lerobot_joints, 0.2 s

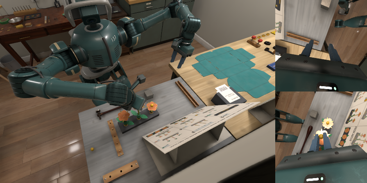R joints 120 29 -113 80 -35 74 -68, 488 -57 197, -16 50 -85, 95 32 1, 14. L joints 132 59 -115 103 -59 91 -59, 419 272 191, -2 -18 -98, -99 17 -1, 50. Torso joints 287. Base. Camera 749 -252 694, -49 36 -79, 62 78 -2
{"right_j1.pos": 119.9, "right_j2.pos": 28.8, "right_j3.pos": -112.5, "right_j4.pos": 79.8, "right_j5.pos": -34.6, "right_j6.pos": 74.4, "right_j7.pos": -68.1, "right_grip.pos": 13, "left_j1.pos": 132.1, "left_j2.pos": 59.3, "left_j3.pos": -115.4, "left_j4.pos": 102.9, "left_j5.pos": -59.1, "left_j6.pos": 91.0, "left_j7.pos": -58.9, "left_grip.pos": 46, "t1.pos": 286.7, "forward.pos": 0.0, "left.pos": 0.0, "turn_left.pos": 0.0}

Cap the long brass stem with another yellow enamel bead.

{"right_j1.pos": 119.7, "right_j2.pos": 28.9, "right_j3.pos": -112.6, "right_j4.pos": 80.0, "right_j5.pos": -34.7, "right_j6.pos": 74.1, "right_j7.pos": -68.2, "right_grip.pos": 0, "left_j1.pos": 132.1, "left_j2.pos": 59.3, "left_j3.pos": -115.4, "left_j4.pos": 102.9, "left_j5.pos": -59.1, "left_j6.pos": 91.0, "left_j7.pos": -58.9, "left_grip.pos": 46, "t1.pos": 286.7, "forward.pos": 0.0, "left.pos": 0.0, "turn_left.pos": 0.0}
